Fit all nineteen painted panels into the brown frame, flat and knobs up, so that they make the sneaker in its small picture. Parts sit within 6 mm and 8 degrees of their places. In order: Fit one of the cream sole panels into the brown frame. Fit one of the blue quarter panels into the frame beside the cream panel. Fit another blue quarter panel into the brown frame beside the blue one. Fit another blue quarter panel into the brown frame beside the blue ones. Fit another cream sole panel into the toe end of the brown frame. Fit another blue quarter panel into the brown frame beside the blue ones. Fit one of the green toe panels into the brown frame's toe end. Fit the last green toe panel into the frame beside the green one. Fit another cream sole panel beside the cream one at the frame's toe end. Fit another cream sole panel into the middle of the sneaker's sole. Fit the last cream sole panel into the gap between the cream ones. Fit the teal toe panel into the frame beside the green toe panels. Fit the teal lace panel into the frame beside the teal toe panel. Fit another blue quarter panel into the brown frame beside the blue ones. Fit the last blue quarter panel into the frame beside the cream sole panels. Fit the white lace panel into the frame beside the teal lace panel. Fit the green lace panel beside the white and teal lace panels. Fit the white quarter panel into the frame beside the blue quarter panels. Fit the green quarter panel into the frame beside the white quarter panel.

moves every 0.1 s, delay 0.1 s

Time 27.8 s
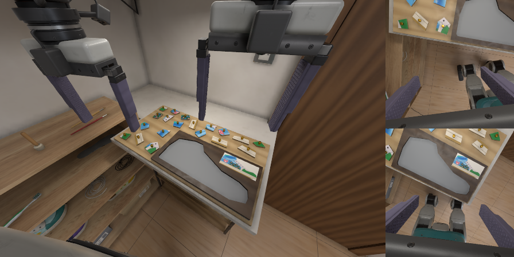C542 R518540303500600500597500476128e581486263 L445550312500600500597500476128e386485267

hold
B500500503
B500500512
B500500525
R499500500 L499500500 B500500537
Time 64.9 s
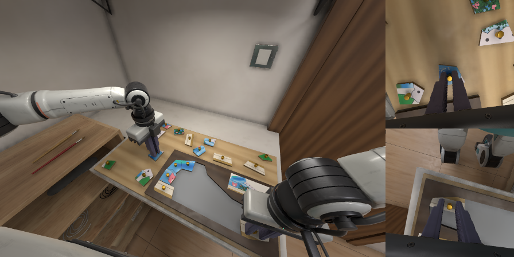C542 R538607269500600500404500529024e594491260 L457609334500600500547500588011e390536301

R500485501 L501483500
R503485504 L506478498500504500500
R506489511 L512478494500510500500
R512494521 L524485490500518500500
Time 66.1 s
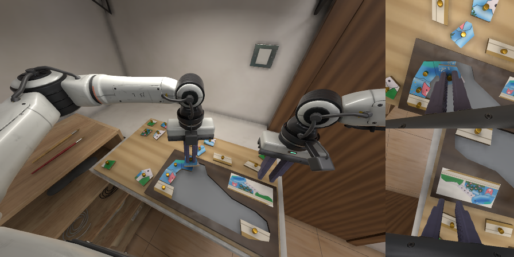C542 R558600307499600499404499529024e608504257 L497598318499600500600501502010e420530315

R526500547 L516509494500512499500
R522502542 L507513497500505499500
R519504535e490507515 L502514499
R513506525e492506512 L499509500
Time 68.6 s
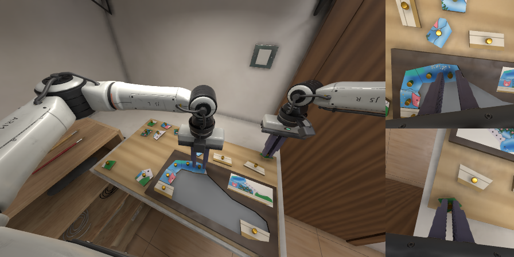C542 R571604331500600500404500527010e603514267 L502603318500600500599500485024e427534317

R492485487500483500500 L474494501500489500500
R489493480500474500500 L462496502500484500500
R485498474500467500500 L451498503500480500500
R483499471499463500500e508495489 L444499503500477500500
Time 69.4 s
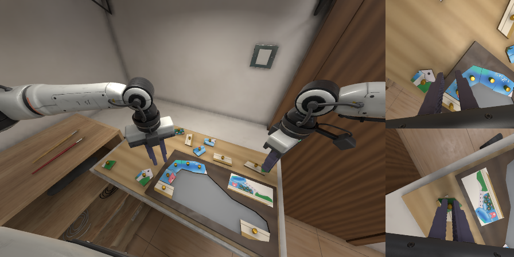C542 R561598312501600501416501446010e609509259 L466600319501600500593499537024e393533303

R482500469499461500500 L441501503500476501500
R482501469499461500500 L441501503500475501500
R482501469499460500500e501499498 L441500503499475501500
R483500469499460500500e500498499 L442500504500476500500
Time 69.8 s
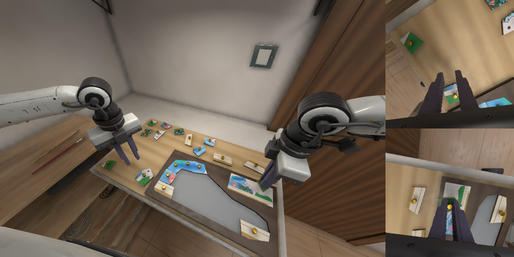C542 R552598297501600501469501405010e611509256 L437601321500600500569500572024e374535285

R482500469499460500500e500499500 L449501503500479500500
R483500470499461500500e498500502 L457504502500482501500
R485500473499465500500e497499503 L470507502500488501500
R487501478499471500500 L482508502500493501500
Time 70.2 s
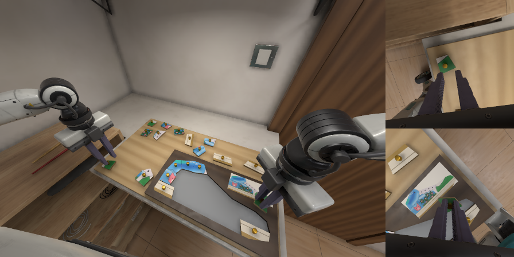C542 R545598283501600501529501404010e611509256 L416602322501600500544500590024e365536268

R491505484499480500500 L492505501
R495510490499488500500 L498502500500499501500
R497513496499495501500 L500500500
R499514499
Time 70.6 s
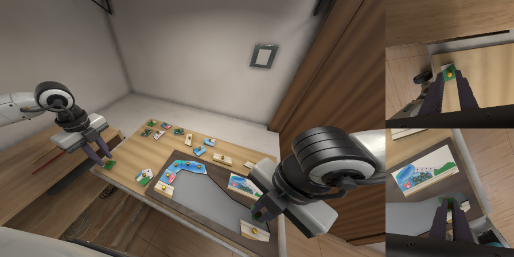C542 R541601277501600500553500415010e610510258 L413604322500600500540500592024e364536265

R500509500500500500500
hold
hold
R502500498 L500507500
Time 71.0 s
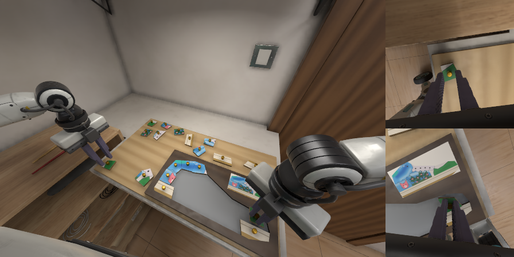C542 R541604277500600500554500416010e609512260 L413603322500600500540500592024e364536265

R503502497 L500514500
R502504498 L500514500
R501505499 L500509500
R503504499 L500504500
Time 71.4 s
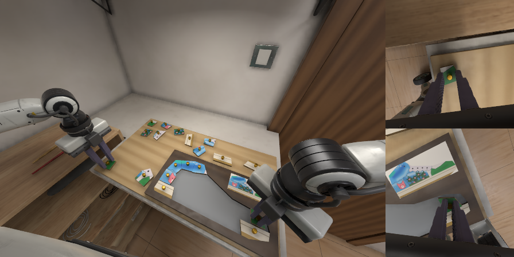C542 R542606276500600500554500416010e610512259 L413608322500600500540500592024e364536265

R506503497 L500501500
R507502496
R507501497
R505501498
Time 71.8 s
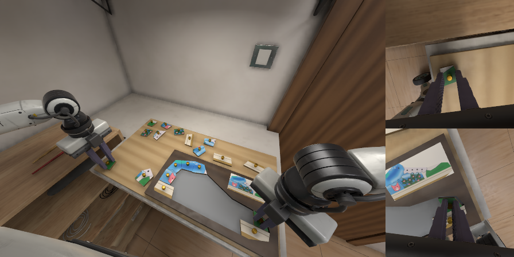C542 R544607275500600500554500416010e612514258 L413609322500600500540500592024e364536265

R502502499500500500514 L500500500500500500476
hold
hold
hold
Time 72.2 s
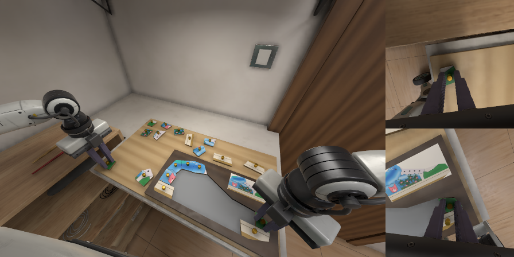C542 R545607275500600500554500416024e613514256 L413609322500600500540500592011e364536265

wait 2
R500498501 L500499500
R500492500 L500492500
R500485501e500489494 L501484500
R503485505 L506478498500502500500
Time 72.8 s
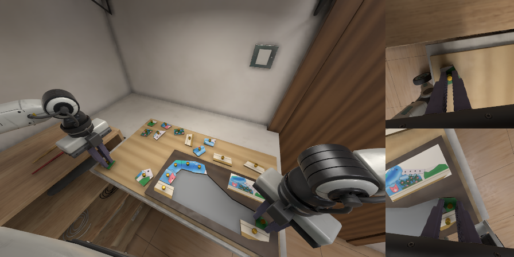C542 R545606275500600500554500416024e613513256 L413608322500600500540500592011e364536265

R506489512 L512477495499505500500
R513493523 L524484492499510500500
R519496533 L535494488500515500500
R523498542 L546498485500520500500e513496526
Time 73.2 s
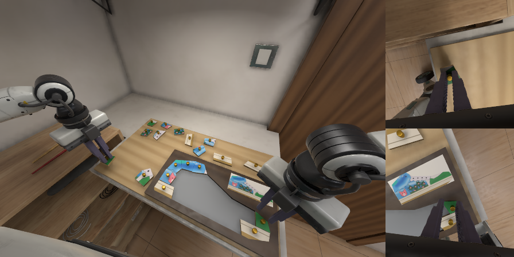C542 R548600280500600500554500416024e615511253 L419599320500600500548500588011e365536268

R527500549 L553500482499523500500e517495534
R529501551 L555500481499523499500e523494538
R529501552 L555500481500523499500e528496540
R528500552 L555500482500524499500e534496542
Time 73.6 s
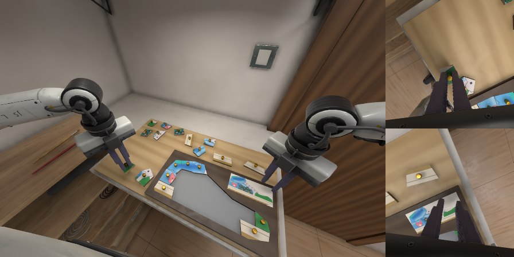C542 R558600298500600499554500416024e615514254 L438599314499600500571501571011e372534282

R528499551 L555500481499524499500e540496542
R525496546 L555500481499523499500e546495540
R520492538 L555500481500523499500e552496537
R514486527 L555500481500523499500e556497533
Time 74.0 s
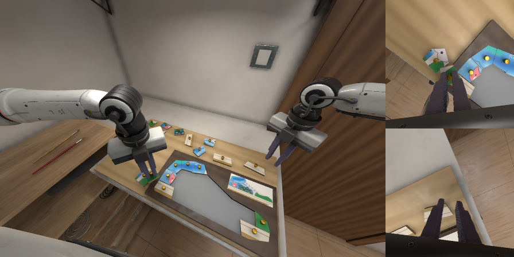C542 R571600322500600499554499416024e611517261 L465599304499600500593501537011e390532301

R508484516 L555500481500523499500e559496527
R504490507 L555500482500524499500
R501496502 L555499482500524499500
L555499481499523499500
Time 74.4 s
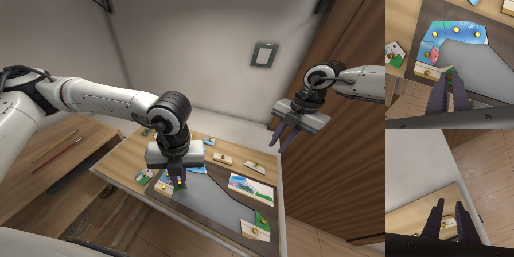C542 R576593330500600499554500416024e608516263 L489598296499600500600501502011e417529314

L555501481500523499500
R500501500 L555501481500523499500
L554500482500523499500
L548500484500521498500
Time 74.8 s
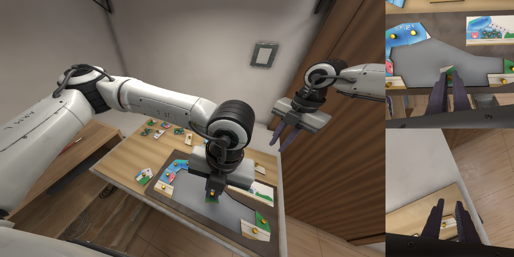C542 R576593331500600500554500416024e608516263 L514598288499600500594501466011e445529317

L540501487500517498500
L528505492500512499500
L517509496500507499500
L508513498500503499500
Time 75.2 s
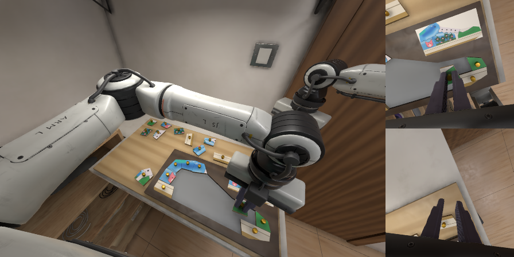C542 R576593331500600500554500416024e608516264 L531598282499600500582500443011e463531313

L502514500
L500509501
hold
hold
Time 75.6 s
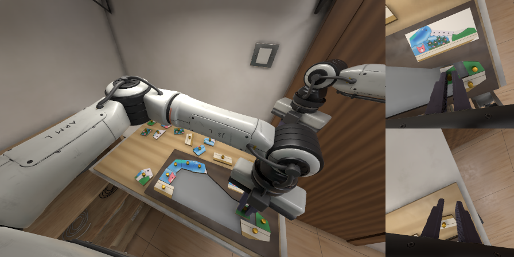C542 R576593331500600500554500416024e608516263 L533603281500600500580500441011e465533312

hold
L501501498500501500500
L503502497
L503504497
L501505499
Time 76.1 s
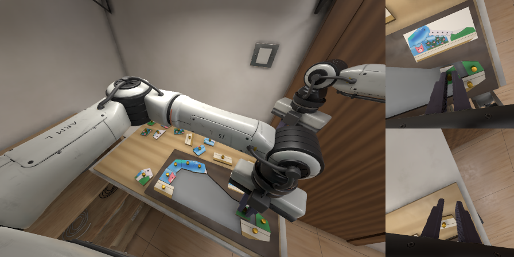C542 R576593331500600500554500416024e608516263 L534604281500600500580500440011e465534312

L503504499
L506502497
L508501496
L508502496
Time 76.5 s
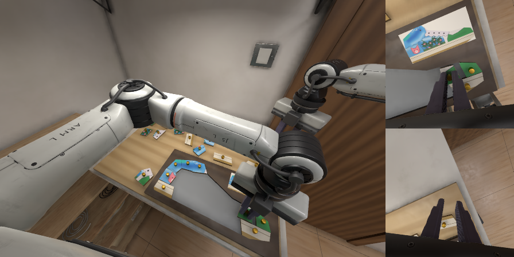C542 R576593331500600500554500416024e608516263 L535606280500600500580500440011e467534311

L505502498
L502502500500500500513
R500500500 L500501500
hold
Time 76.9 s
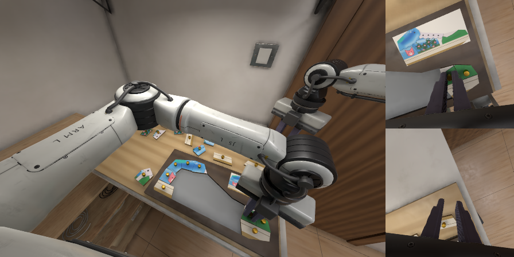C542 R576593331500600500554500416024e608516263 L538606279500600500580500440011e469535310

hold
L500499500
L500492500
L499485501
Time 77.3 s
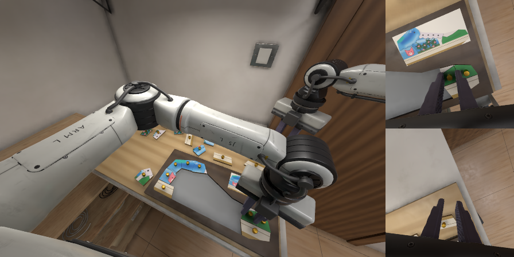C542 R576593331500600500554500416024e608516263 L537606279500600500580500440024e469535310

L496485505
L491488510500499500500
L483492520500497500500
L475496529500496500500
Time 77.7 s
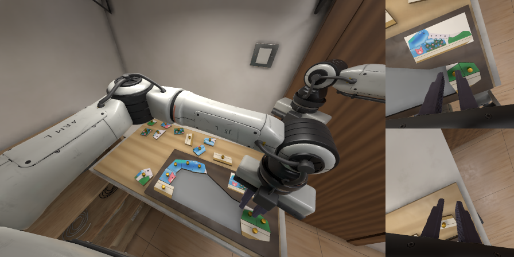C542 R576593331500600500554500416024e608516263 L535600282500600500581500441024e466532311

L468498537500496500500
R499500500 L463500542500495501500
R494501500 L461500544500494501500
R487503500 L461500545500495501500
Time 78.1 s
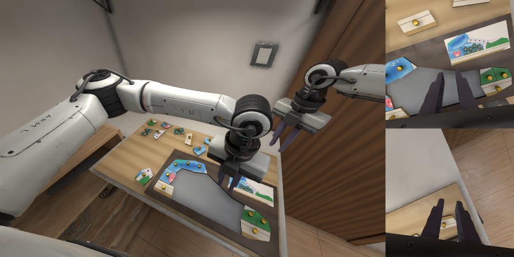C542 R576593331500600500554500416024e608516263 L522599297500600500584500446024e449532316

R475505499 L462500545500495500500
R464507499 L462501545500494500500
R453509499 L461500545501494501500
R446510499 L461500545501495501500
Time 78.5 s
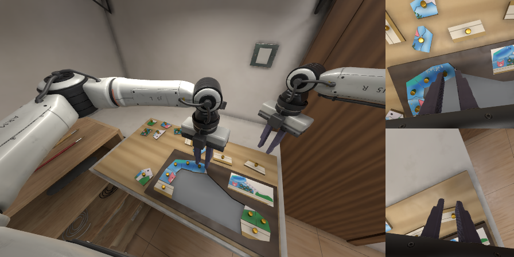C542 R562595330500600500554500416024e604516267 L503599319501600499589499454024e429533317

R444511498e471500521 L462500545501495501500
R445511498e469498519 L461500544500494500500
R450508499e470501517 L461500544500494500500
R458505499e474503514 L463499543501495500500
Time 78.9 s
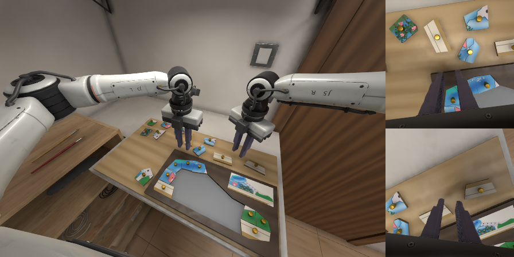C542 R538600329501600500554500416024e591516276 L485599338501600499593499462024e416533314

R471505499 L467496539501495501500
R483505499 L472492533501496501500
R492504500 L481486523501497501500
L488484513
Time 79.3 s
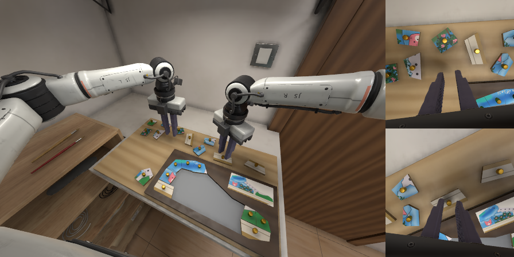C542 R527602329501600500554500416024e582517281 L471597354500600500595500468024e410533312

L495489506500499500500
hold
hold
hold
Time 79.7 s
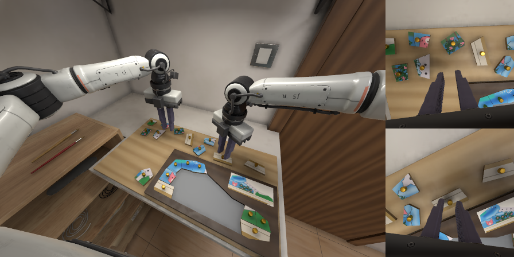C542 R527602329500600500554500416024e582517281 L469593357500600499595500470024e409531312

R501507500
R501514500
R500514500
R500509500500501500476
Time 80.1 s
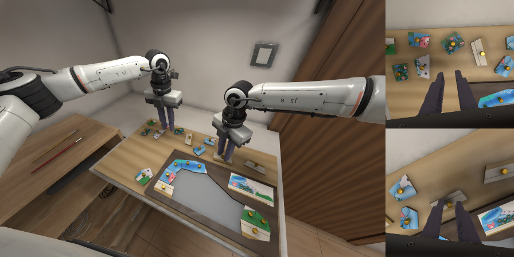C542 R527605329500600500554500416024e582519282 L469593356500600500595500470024e409531312

R500504500
hold
hold
hold
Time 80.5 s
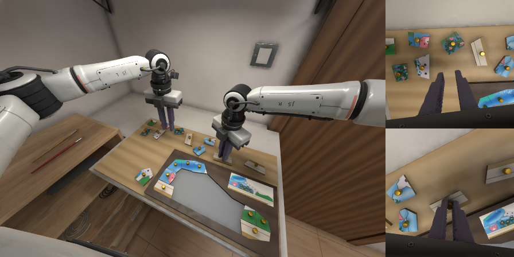C542 R527608329500600500553500415010e582520282 L470593356500600500595500470024e409531312

hold
R500499500
R500492500
R500483499
R499478494
R498478486
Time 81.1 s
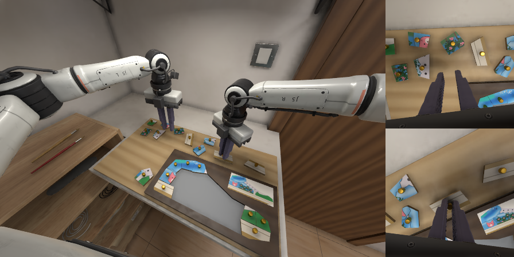C542 R527603329500600500553500415010e582518281 L470593356500600500595500470024e409531312

R497484473
R496492461e513485489
R494498450e514486488
R493500442499501500500e514486487
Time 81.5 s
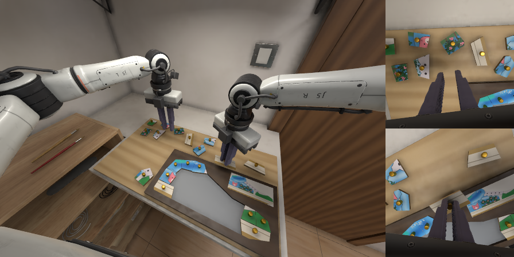C542 R525597315500600501553501415010e586512277 L470593356500600499595500470024e409531312

R493500440e511486488
R494500441e508488490
R494500446499501500500e504490493
R494501455e501492496
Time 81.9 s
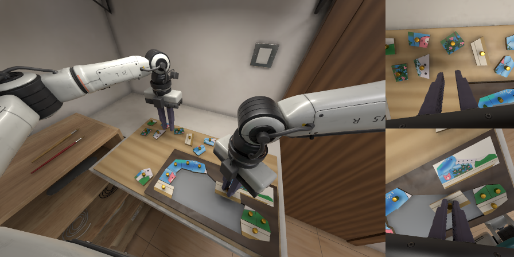C542 R523597289500600501552501415010e591506272 L470593356500600499595500470024e409531312

R496505469e498497500
R497510481e498501503
R499514491e497506505
R499514498e498506505
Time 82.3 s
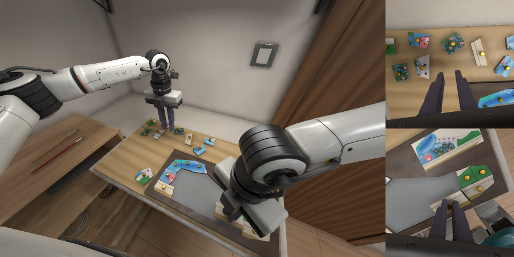C542 R521600277500600500552500414010e590504272 L470593356500600500595500470024e409531312

R500509500
hold
hold
hold
R500500500500500501500 L500500500501500500500
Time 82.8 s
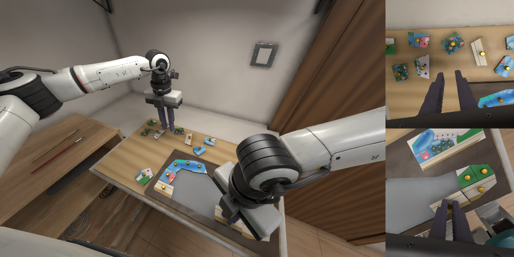C542 R521604277500600500552500414010e590506273 L470593356500600500595500470024e409531312

R499501501
R499504500
R500505500
R501505499
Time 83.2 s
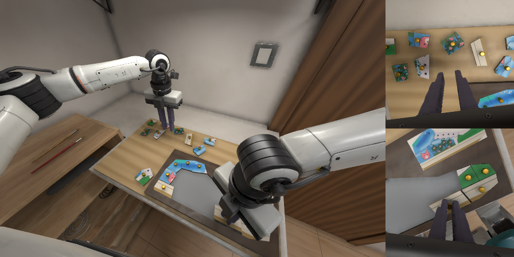C542 R521604277499600500552500414010e590506273 L470593356500600501595500469024e409531312

R502504497
R501503498
R500502500500501500514
hold
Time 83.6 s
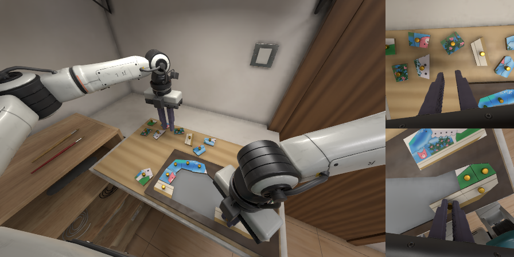C542 R521606276499600500552501414010e590507274 L470593356500600500595500469024e409531312

R500500500
hold
R500499500 L504501500500497500500
R500492500 L522509500500483500500
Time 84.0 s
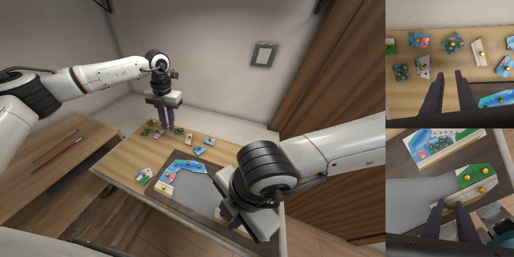C542 R521606276499600500551500414024e590507274 L470593356500600500595500470024e409531312

R501485501 L542518500500468500500
R504485504500499500500 L551522499500462500500
R508489509499497500500 L549520499500463500500
R515494518499495500500 L530512500500477500500
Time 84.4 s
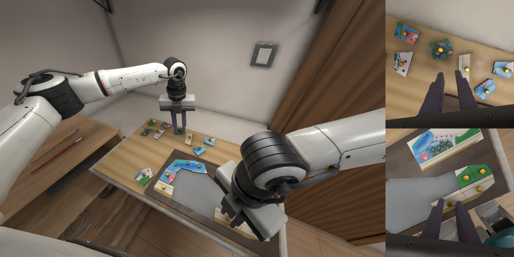C542 R522602276499600500551501414024e592505272 L482598356500600500600500502024e422534316

R521497526500493500500 L510504501501492499500
R527498533500490500500e519506489
R531499538500489500500
R534500541501489500500
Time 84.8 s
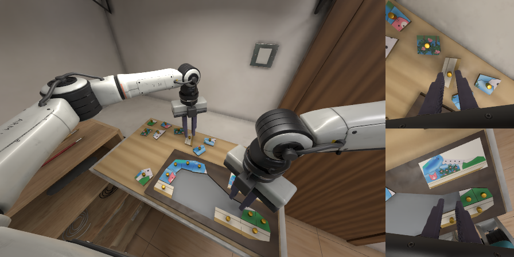C542 R531600288499600499561500421024e599508268 L492603357500600500595500530024e429535317

R534501541501488499500
R534500540501488499500
R532500540501489500500
R529502536500490500500e502508501
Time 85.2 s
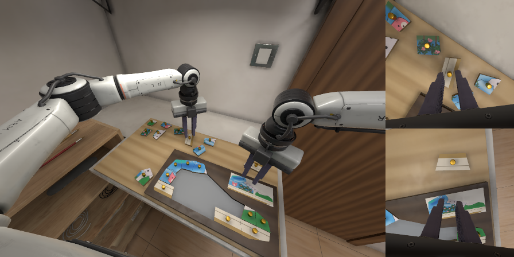C542 R544600304499600499572500431024e606513264 L492603357500600501595500530024e428535317

R525504530500491499500e499506503
R517506521501493499500e498506504
R509507513e498503503
R504505506501498499500e499502502
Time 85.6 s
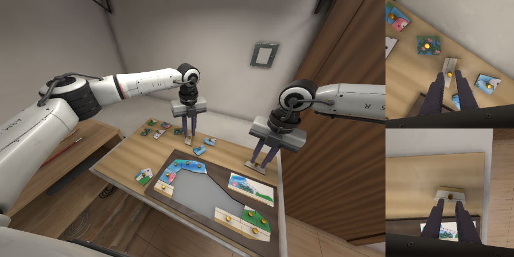C542 R556601318499600499581500442024e606517265 L492603356500600501596500530024e428535317

hold
hold
hold
R500500500 L500507499
